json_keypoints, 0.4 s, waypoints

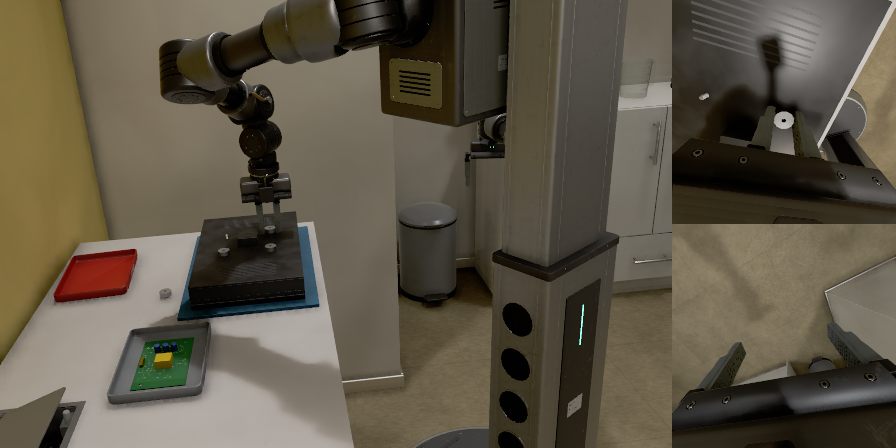R 425 -503 24, 0 0 -100, 74 68 0, 110. L 498 196 76, 1 0 -100, -53 -85 0, 24. Base. Camera -717 955 645, 73 -57 -37, -63 -77 -6
{"right": {"points": [425.0, -503.0, 144.2, 377.0, -546.8, 24.2, 472.8, -458.9, 24.2]}, "left": {"points": [497.1, 196.9, 196.2, 486.3, 177.8, 76.2, 509.5, 215.2, 76.2]}, "base": [0.0, 0.0, 0.000]}

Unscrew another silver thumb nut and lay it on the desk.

{"right": {"points": [424.7, -502.8, 144.3, 376.8, -546.7, 24.4, 472.6, -458.8, 24.3]}, "left": {"points": [496.9, 195.8, 196.0, 504.1, 177.4, 76.0, 490.1, 214.5, 76.0]}}
